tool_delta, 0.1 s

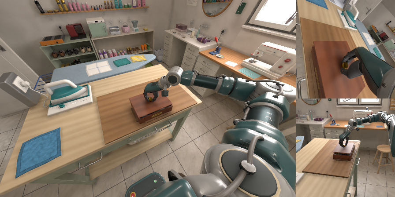R 13 464 406, -3 100 2, -94 -3 33, 14, tips 15 30 124, 24 59 126, 6 60 125, -10 43 56, -22 42 51. Base. Head -26 48. Camera 572, 0 75 66, 100 0 0

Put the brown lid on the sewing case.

R500501505501499502486t502517495i498490496m500494497r500500499l500500500
